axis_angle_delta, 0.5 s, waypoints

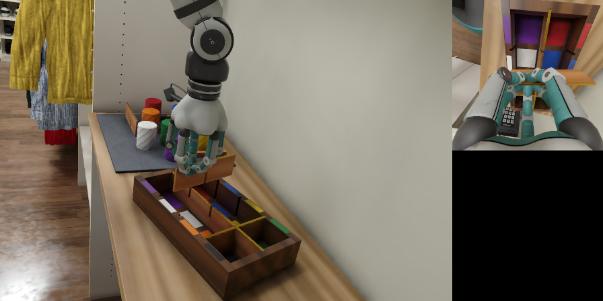R 543 -99 139, 0 1 -100, 88 -47 -1, 5, tips 0 -13 145, 12 -5 144, 6 11 144, -3 5 141, -12 -3 144. Base. Camera 358 -755 503, 32 85 -42, 95 -28 16

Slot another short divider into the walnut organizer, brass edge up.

position: 1.1 -3.7 -1.5; rotation: -0.10 -0.05 -0.99 4.0; gripper: 0.0; thumb: -0.1 1.2 -0.7; index: -1.2 1.1 -1.0; middle: -0.4 -1.5 -0.9; ring: 0.5 -0.8 -0.7; little: 1.7 -0.6 -0.9
base: 0.0 0.0 0.0
